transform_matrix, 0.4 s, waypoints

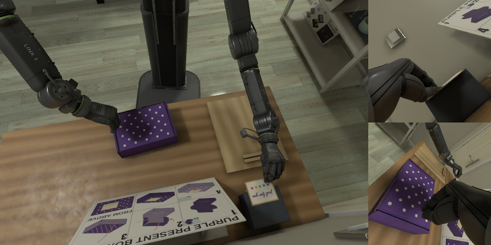R 535 -134 943, 13 4 -99, -6 100 4, 0, tips 12 34 104, 18 42 105, 4 41 105, -10 42 102, -23 44 92. L 692 376 884, 84 -2 -54, -54 1 -84, 0, tips 13 -37 104, 17 -44 106, 6 -44 106, -10 -36 101, -23 -40 92. Base. Camera 839 91 1636, -41 1 -91, -2 100 2
right matrix: -0.990 -0.065 0.128 0.535 -0.060 0.997 0.044 -0.134 -0.131 0.035 -0.991 0.943; gripper: 0.000; thumb: 0.012 0.034 0.104; index: 0.018 0.042 0.105; middle: 0.004 0.041 0.105; ring: -0.010 0.042 0.102; little: -0.023 0.044 0.092
left matrix: -0.022 -0.543 0.840 0.692 -1.000 0.015 -0.016 0.376 -0.003 -0.840 -0.543 0.884; gripper: 0.000; thumb: 0.013 -0.037 0.104; index: 0.017 -0.044 0.106; middle: 0.006 -0.044 0.106; ring: -0.010 -0.036 0.101; little: -0.023 -0.040 0.092
base: 0.000 0.000 0.000

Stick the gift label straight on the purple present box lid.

right matrix: -0.990 -0.065 0.128 0.536 -0.060 0.997 0.043 -0.133 -0.131 0.035 -0.991 0.943; thumb: 0.013 0.038 0.103; index: 0.018 0.039 0.104; middle: 0.004 0.040 0.105; ring: -0.010 0.043 0.102; little: -0.023 0.045 0.092
left matrix: -0.023 -0.547 0.837 0.704 -1.000 0.016 -0.018 0.371 -0.004 -0.837 -0.548 0.911; thumb: 0.017 -0.065 0.087; index: 0.016 -0.023 0.095; middle: 0.004 -0.032 0.099; ring: -0.010 -0.037 0.102
